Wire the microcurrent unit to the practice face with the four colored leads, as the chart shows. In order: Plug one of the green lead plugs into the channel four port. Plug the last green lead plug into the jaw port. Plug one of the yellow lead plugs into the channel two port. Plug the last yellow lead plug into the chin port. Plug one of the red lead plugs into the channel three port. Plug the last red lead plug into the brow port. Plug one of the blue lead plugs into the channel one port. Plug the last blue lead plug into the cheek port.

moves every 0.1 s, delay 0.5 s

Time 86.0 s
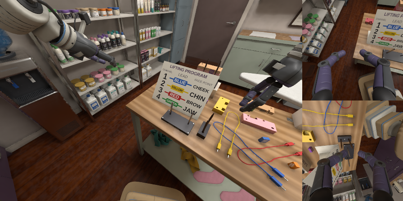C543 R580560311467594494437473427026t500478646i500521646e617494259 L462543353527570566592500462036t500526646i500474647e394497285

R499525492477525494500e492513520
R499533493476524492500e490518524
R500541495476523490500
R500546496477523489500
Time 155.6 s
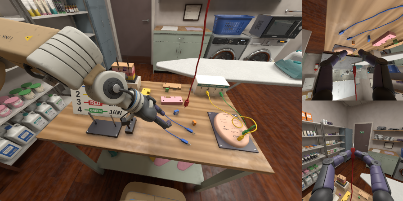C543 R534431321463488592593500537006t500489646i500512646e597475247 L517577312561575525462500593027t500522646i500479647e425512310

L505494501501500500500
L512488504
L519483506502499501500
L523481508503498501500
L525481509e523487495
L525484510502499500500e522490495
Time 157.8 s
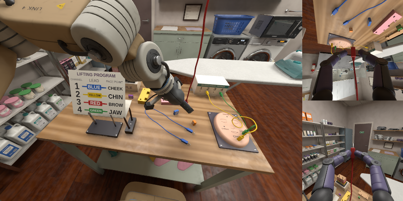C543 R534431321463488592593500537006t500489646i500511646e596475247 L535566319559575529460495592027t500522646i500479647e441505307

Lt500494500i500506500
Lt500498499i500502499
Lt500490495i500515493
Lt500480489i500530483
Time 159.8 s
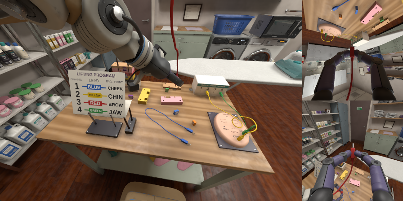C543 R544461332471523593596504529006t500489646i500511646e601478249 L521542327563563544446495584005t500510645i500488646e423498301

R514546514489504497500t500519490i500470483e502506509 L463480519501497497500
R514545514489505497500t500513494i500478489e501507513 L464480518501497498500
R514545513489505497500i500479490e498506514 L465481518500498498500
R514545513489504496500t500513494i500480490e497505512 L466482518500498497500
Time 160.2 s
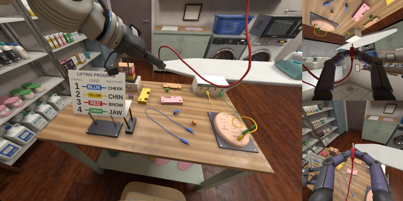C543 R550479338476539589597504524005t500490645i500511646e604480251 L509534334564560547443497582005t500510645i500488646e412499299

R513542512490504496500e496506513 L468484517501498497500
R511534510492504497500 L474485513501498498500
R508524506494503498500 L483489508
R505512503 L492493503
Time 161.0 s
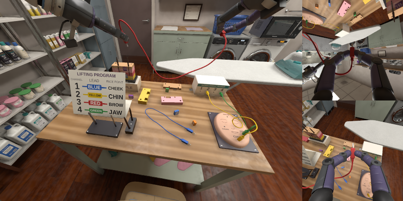C543 R561516349491565576599501511006t500489646i500511646e604485259 L481520349566554552438500578005t500510645i500488646e392505291

hold
hold
L502499498
hold
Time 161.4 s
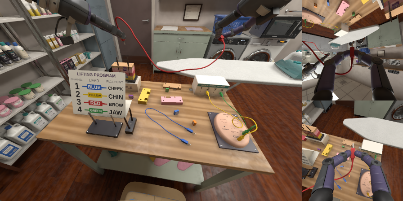C543 R562519350492566574599500511006t500489646i500511646e604486261 L480519350565554553437500578005t500510645i500488646e391505290

hold
hold
R501499499 B500497499
B499487494
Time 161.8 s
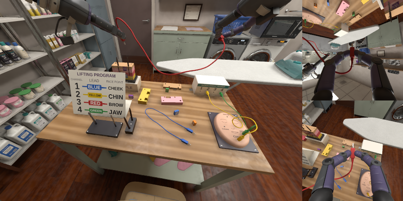C543 R562519350492566574599500511006t500489646i500511646e604486261 L480519350565554553437500578005t500510645i500488646e392505290

R503499498 B498473487
B497459481
B495448476
B495442473
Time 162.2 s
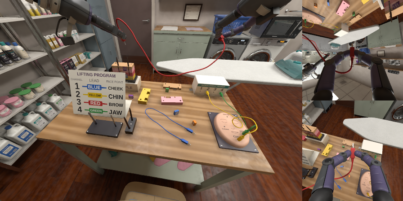C543 R562519350492566574599500511006t500489646i500511646e604486261 L480519350565554553437500578005t500510645i500488646e392505290

B495441472
B495446474
B496455479
B497467485
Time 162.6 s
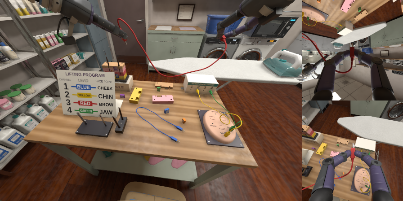C543 R563519350492566574599500510006t500489646i500511646e606486260 L481519350565554553437500578005t500510645i500488646e393505290

B499483492
hold
hold
hold
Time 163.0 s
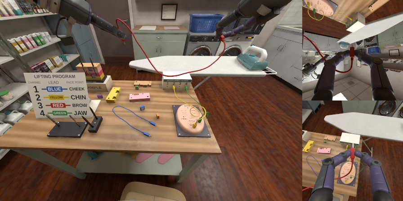C543 R562519350492566574599501511006t500489646i500511646e601486262 L480519350565554553437500578005t500510645i500488646e388505290

hold
hold
hold
hold
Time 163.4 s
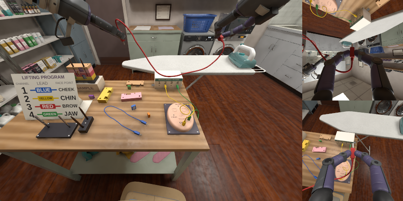C543 R561519350492566574599500511006t500489646i500511646e603486261 L479519350565554553437500578005t500510645i500488646e391506290

hold
hold
hold
hold
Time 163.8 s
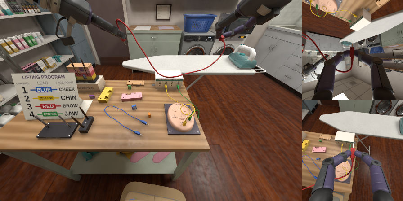C543 R562519350492566574599500511006t500489646i500511646e604486261 L480519350565554553437500578005t500510645i500488646e392505290

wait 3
R503503497 L510506499500501501500
R506509496 L520514500499502502500
R510517496 L532522502498503504500
R513523495 L540529503497504505500
R515527494 L545532503497505505500
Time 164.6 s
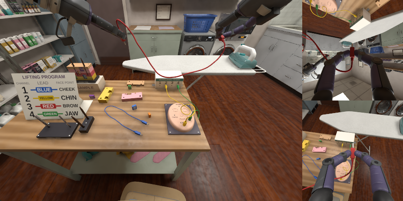C543 R562519350492566574599500511006t500489646i500511646e604486261 L480519350565554553437500578005t500510645i500488646e392505290

R515529493 L545533502497505505500
R515531492 L545534502497505505500
R515530492 L544533503497505505500e541505518
R515530493 L544533503497505504500e543506516
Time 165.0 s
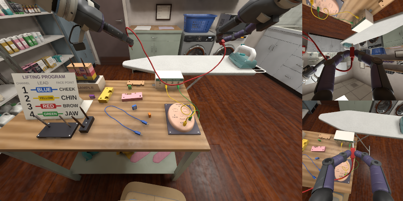C543 R564523349492566575599500511006t500489646i500511646e608488261 L487525351565557550439500579005t500510645i500488646e397505294

R515531493 L545534503498506504500
R515531493 L544533503498506504500
R515530493 L543534503497505504500
R515529493 L540535502497505503500
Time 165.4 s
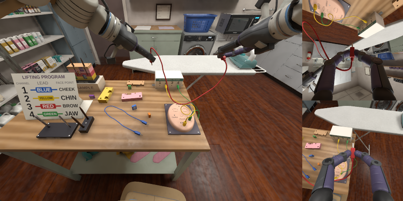C543 R571537347492566575599500511006t500489646i500511646e618496260 L508541352563566541446499584005t500510645i500488646e416507305

R515530493 L538540502498505503500
R514530493 L529544502499503503500t500474485i500540472
R513528493e513519494 L521548501499502502500
R510524494e510515494 L510550501
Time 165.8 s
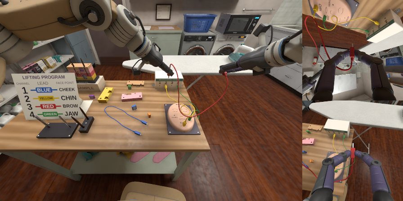C543 R577551344492566575599500511006t500489646i500511646e626504259 L527556354562571533453500588005t500510645i500488646e436511310

R508519496 L502548500
R505513497 L498536499500500499500
R504509497 L498525499
R502503497 L498511499
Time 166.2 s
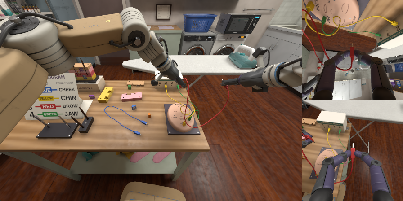C543 R583562342492566575599500511006t500489646i500511646e631511257 L541572355560575527458501591005t500510645i500488646e449518311

hold
hold
hold
hold
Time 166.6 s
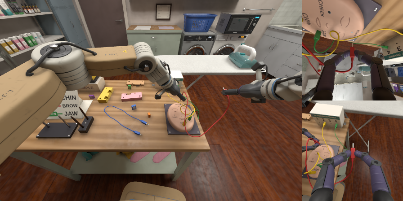C543 R587571340492566574599500511006t500489646i500511646e634516255 L544591355560576525460501591005t500510645i500489646e452529313

hold
hold
L498498499
hold
hold
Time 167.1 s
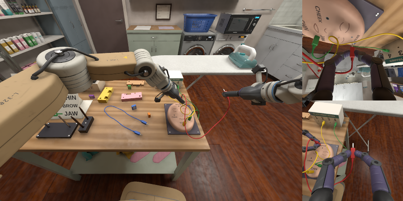C543 R588572340492566574599500511006t500489646i500511646e635517254 L544594355560576525459501591005t500510645i500489646e452532314

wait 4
L498504498
L498509497499500499500
L498510498
L498508499499500500500
L498506499t500473483i500540473e504501499
L498504498
L499502498
L499503499
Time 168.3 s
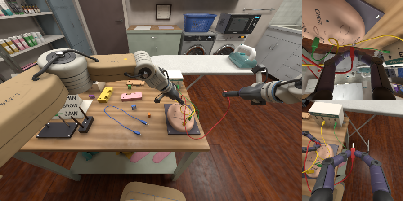C543 R588572340492566574599500511006t500489646i500511646e635517254 L543596355560576525459502591005t500510645i500489646e451533314

L499502499
hold
hold
L499502499
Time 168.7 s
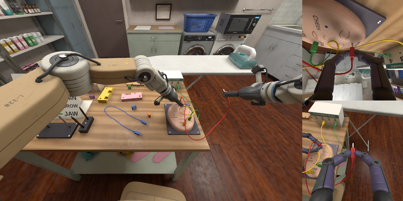C543 R588573340492566574599500511006t500489646i500511646e635517254 L543600355560576524459503591005t500510645i500488646e451534314

L499503499
hold
hold
hold
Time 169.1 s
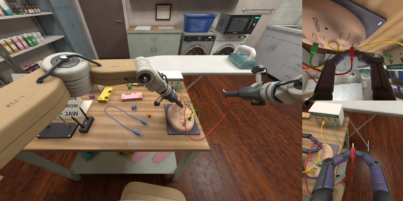C543 R588573340492566574599500511006t500489646i500511646e635517254 L543601355560576524459503591005t500510645i500488646e452535314

L498502499
L498503499
L498504499
L499505499
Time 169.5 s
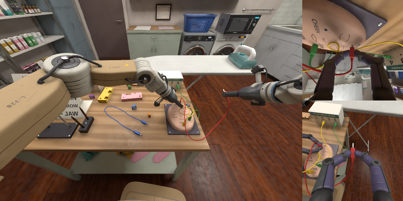C543 R588573340492566574599500511006t500489646i500511646e635517254 L543601355560576524459503591005t500510645i500488646e452535314

L499506499
L498507498
L498508498
L498509499
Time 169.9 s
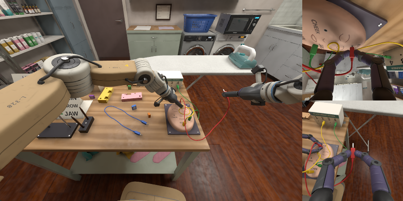C543 R588573340492566575599500511006t500489646i500511646e635517255 L543602355561576524459503591005t500510645i500488646e451536314

hold
hold
hold
L499503498
